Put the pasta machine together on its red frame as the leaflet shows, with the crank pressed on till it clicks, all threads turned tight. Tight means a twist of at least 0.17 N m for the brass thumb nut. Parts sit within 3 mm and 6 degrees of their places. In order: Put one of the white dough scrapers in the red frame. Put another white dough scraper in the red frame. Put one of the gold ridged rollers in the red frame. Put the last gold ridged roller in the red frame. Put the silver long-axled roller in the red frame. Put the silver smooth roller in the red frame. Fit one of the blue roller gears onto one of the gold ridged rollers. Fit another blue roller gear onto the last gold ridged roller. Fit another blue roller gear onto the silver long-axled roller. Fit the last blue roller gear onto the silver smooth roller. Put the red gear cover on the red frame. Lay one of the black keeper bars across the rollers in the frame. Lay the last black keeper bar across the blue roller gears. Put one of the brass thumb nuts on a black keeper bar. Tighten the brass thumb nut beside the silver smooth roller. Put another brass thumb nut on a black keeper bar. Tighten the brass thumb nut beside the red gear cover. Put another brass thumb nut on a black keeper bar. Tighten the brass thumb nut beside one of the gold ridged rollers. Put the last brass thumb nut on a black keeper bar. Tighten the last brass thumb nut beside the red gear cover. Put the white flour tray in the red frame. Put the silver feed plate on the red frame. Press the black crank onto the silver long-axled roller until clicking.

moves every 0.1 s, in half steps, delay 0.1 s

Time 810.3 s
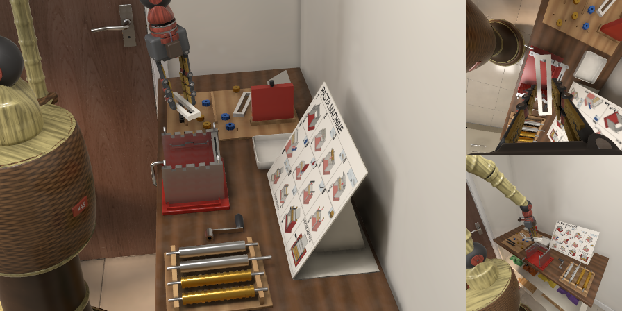C531 R458689635512599501588489545033e373550627

R474548472500538498500
R485578484502538498500
R495590495503534497500e575524505
R498580498501524496500e570526506
R498554500501514496500e552522506
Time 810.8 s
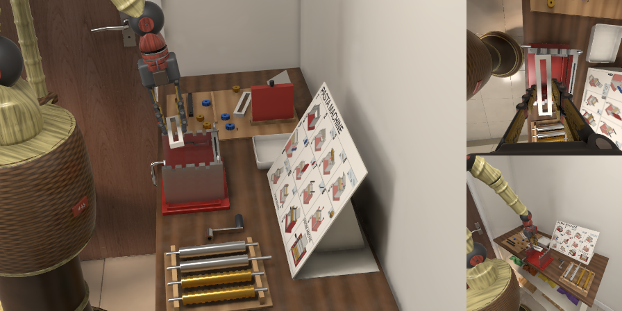C531 R454706630513599498598488515033e379553627

R496530499500506498500e534514504
R494512499
hold
hold
hold
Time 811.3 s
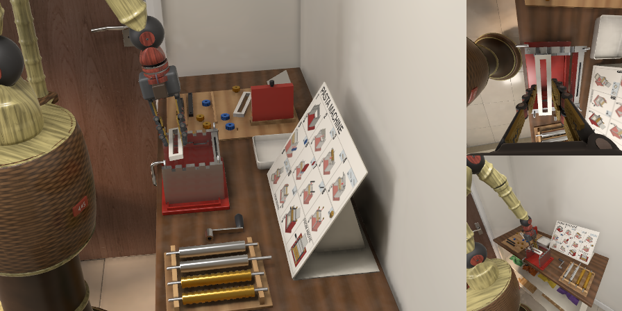C531 R453713630514599498599487511033e387556627

hold
hold
R498498500
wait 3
R498496500
hold
hold
R498500498498500498500
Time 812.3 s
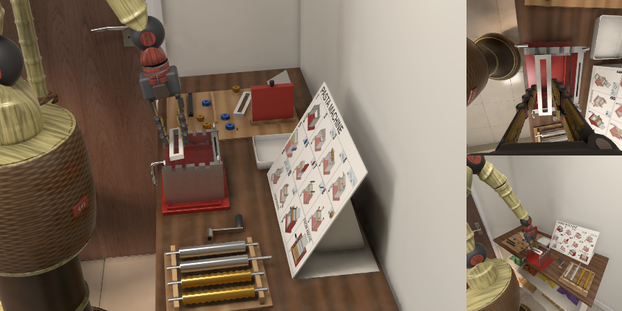C531 R454713630514599498599487511033e387556627

R500504498
R498508498
R498508500
R498508502
R497504503
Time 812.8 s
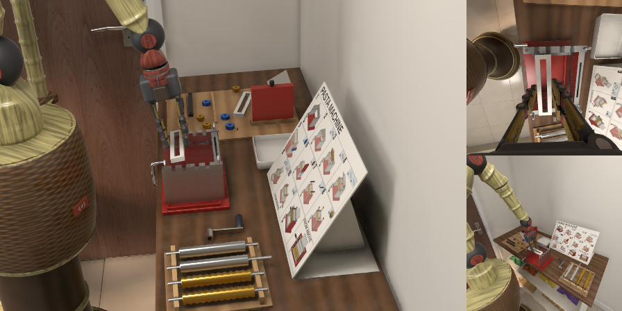C531 R454715630514599497598486511033e388557628

R498502502502500498500
R498504500506500499500
R498510498506500499500
R499514496506500499500
R498516498
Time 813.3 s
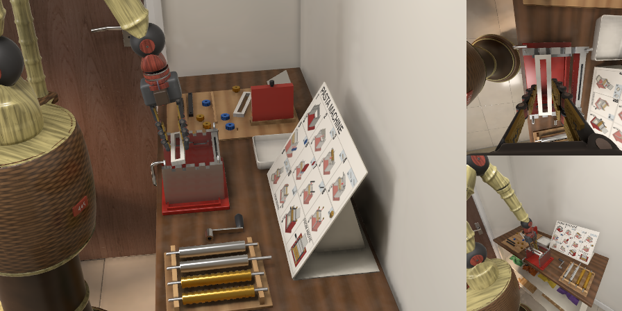C531 R454717631515599500598486510033e391558627

R498518498
R498514500
R498510500
R496506499
R494504499500500502500
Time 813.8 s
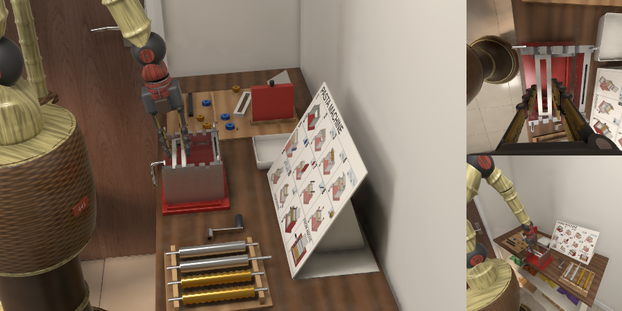C531 R454722631515599501598485510033e395560627

R496504499500500510500
R500504498498500518500
R502504498498500520500
R502502498498500516500
hold
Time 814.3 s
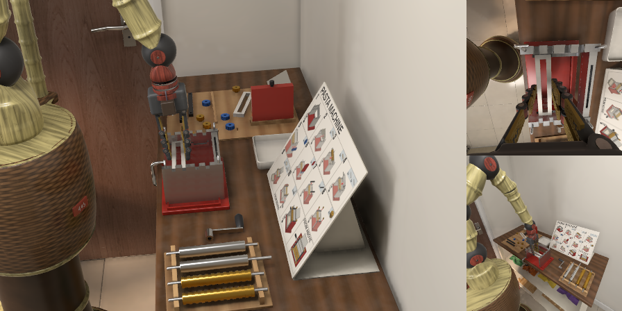C531 R455724630504600500599496510033e401562627

hold
hold
R498498500500500500513
hold
hold
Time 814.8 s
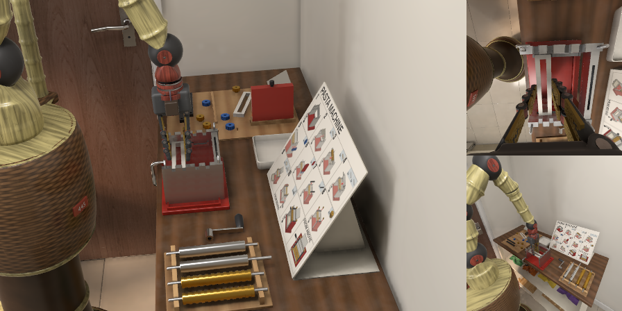C531 R455724630501600500599499510033e402563627

hold
hold
hold
hold
hold
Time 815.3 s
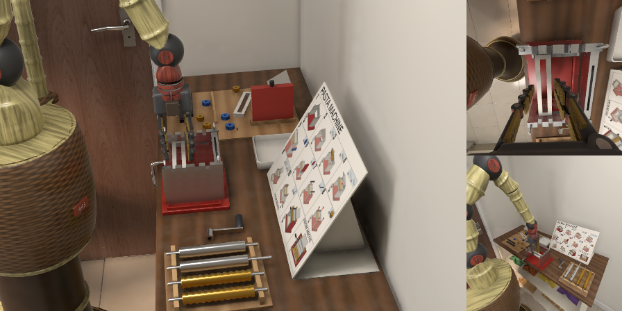C531 R455724630501600500599499510046e403563627

R496482499
R496458499
R498432500
R498412502500502500500
R505420524500506500500
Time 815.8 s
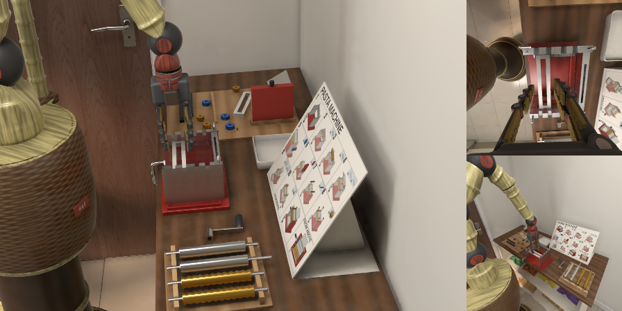C531 R455715631501600500599499510046e396559627

R521444560500508502500
R535478592500508502500
R542500606502508502500
R541512608502508500500
R537512607502508500500
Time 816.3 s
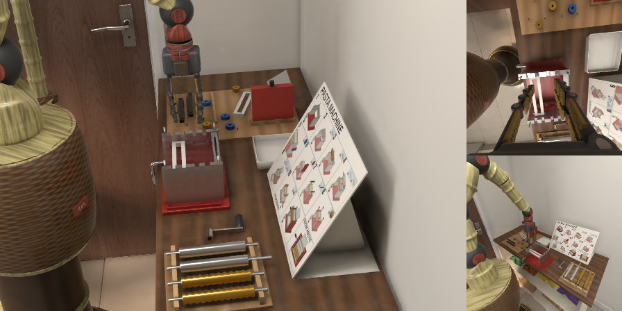C531 R462707650500600499600500503046e393557633

R535514606502508500500
R535514606502508498500
R538516605504508499500
R540516605504508499500
R540516605502508500500
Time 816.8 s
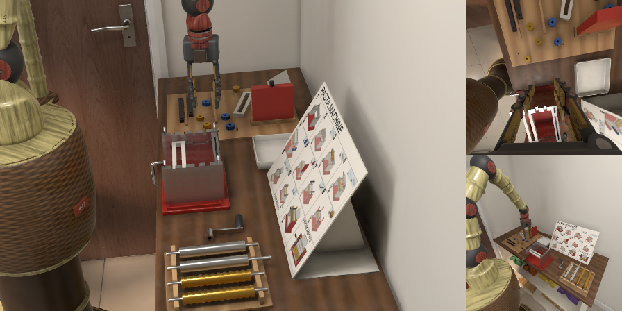C531 R472711677500600499600500496046e404564646

R539516607502508500500
R539516607502508498500
R538516605502508498500
R538514605502506498500
R537516607502506498500
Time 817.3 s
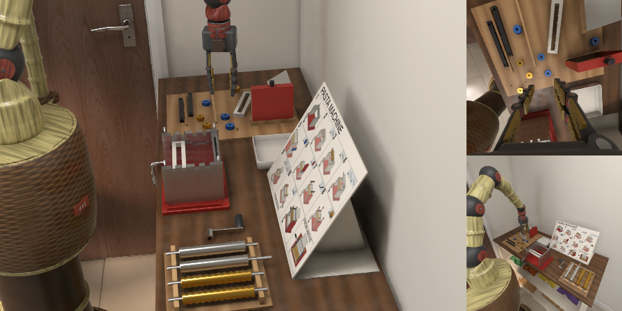C531 R483716704499600499599501489046e415574661

R538518605502508498500
R538518605502508498500
R536524602502508498500
R535534598502510498500
R526548576502508498500
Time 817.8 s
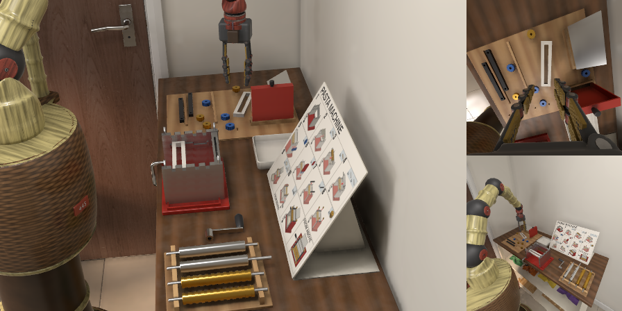C531 R493722732499600499598501482046e423590677

R514560538502506498500
R502554509
R497534495
R497512497
hold
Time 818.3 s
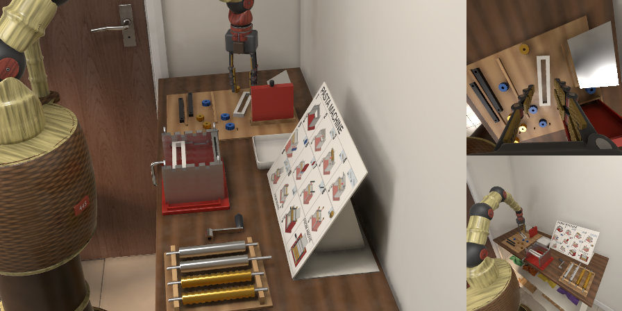C531 R496734739499600500598501479046e428603684

hold
hold
hold
hold
hold
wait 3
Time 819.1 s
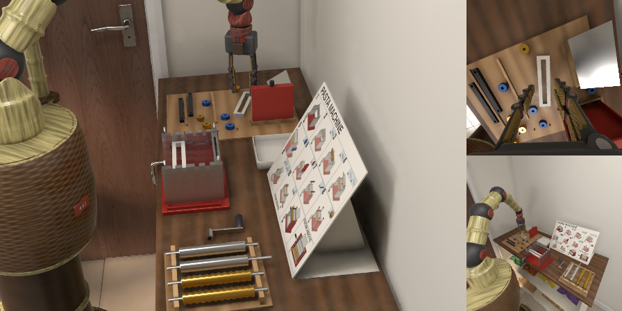C531 R496734739500600500598500479046e429603684

hold
R497516497
R497534495
R497544495500502500500
R498534498
R498522500
R496510499
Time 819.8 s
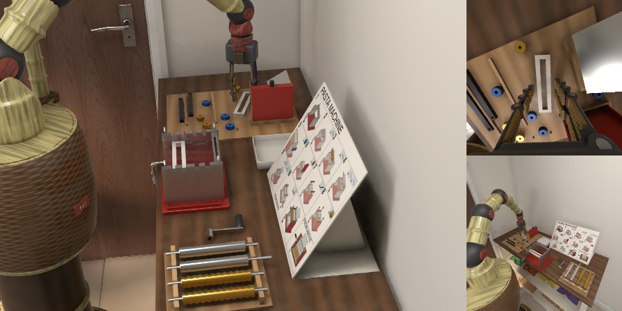C531 R496742739499600500598501478046e430608686

R496502499
hold
hold
hold
R498494500500500500479
hold
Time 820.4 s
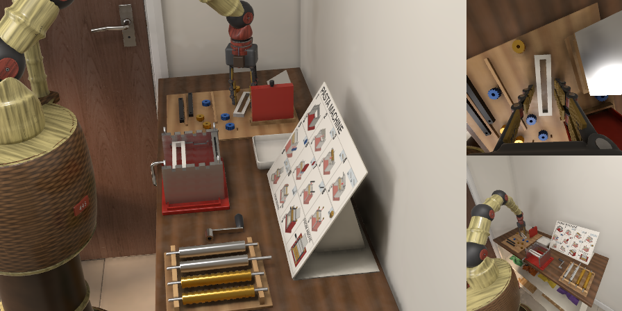C531 R496744739500600500598500478046e431609686

hold
hold
hold
hold
hold
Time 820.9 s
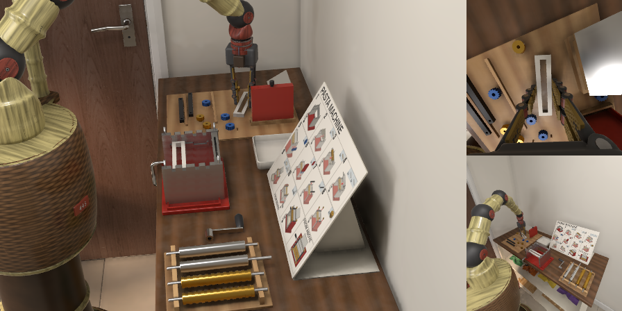C531 R496744739499600500598501478033e431609686

hold
hold
hold
R497482497
R497456497
R498424500500498498490
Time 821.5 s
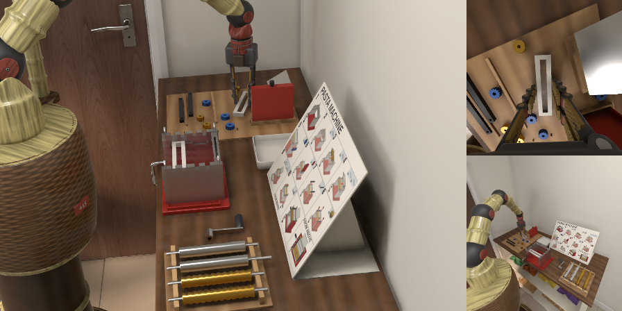C531 R496743739499600500598501478033e431608686

R498400500500496498500
R494388488498494498500
R490390473497492495500
R483406447497490495500
R477428419497490495500
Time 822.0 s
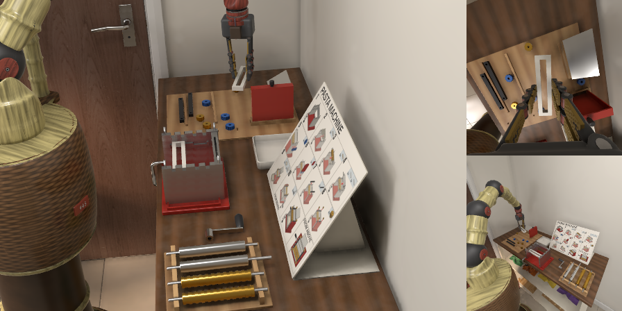C531 R495718736503600500598497483033e424593680

R471452399497492497500
R469470391497492495500
R468482388497492495500
R466484388497492497500
R466484388497492497500
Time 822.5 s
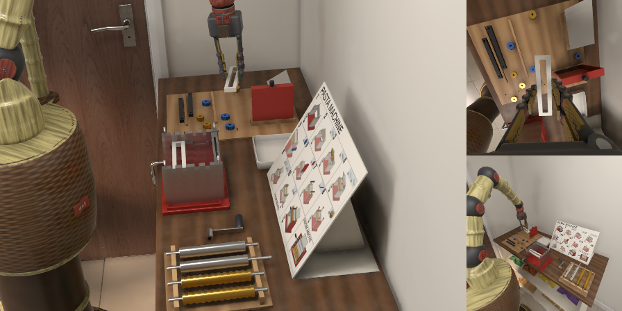C531 R489709709508600499599492491033e414575665

R468484388497492497500
R468484386497494495500
R468486386497494495500
R468486388497494495500
R468484388497492497500
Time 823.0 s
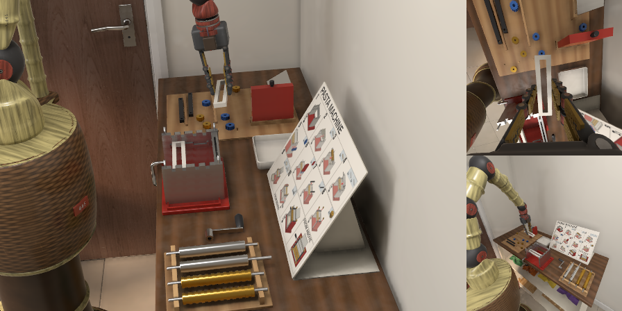C531 R481705680512599499599488497033e404564649

R468484388497492497500
R468484388497492495500
R468486388497494495500
R468486386495494495500
R468492386495492495500
